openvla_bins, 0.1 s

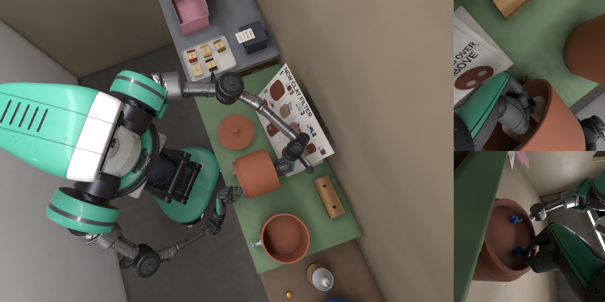R 55 171 1052, 84 -40 -37, -46 -88 -10, 0, tips 15 39 124, 16 53 126, 6 45 63, -10 43 56, -22 42 51. L 199 108 1059, -73 54 42, -60 -20 -78, 0, tips 21 -44 80, 17 -47 124, 6 -43 74, -10 -40 66, -22 -39 60. Base. Camera 1191, -9 -23 -97

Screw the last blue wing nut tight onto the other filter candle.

127 128 128 128 128 128 0 128 128 128 128 128 128 128 128 128 128 128 128 128 128 128 128 128 128 128 128 128 0 128 128 128 128 127 129 128 128 128 128 128 128 128 128 128 128 128 128
